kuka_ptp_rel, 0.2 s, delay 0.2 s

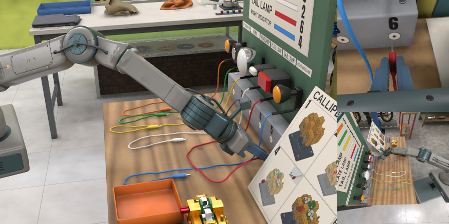R joints 29 66 -28 57 -90 -35 -85, 735 -493 46, 75 -21 -63, -25 -97 2, 10. Torso joints 466. Camera 128 -1277 639, 36 83 -43, 91 -41 -3

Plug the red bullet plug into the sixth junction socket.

PTP_REL {A1 0.16, A2 0.76, A3 -0.43, A4 -1.64, A5 -0.80, A6 -0.30, A7 1.56}
GRIP(0.0)
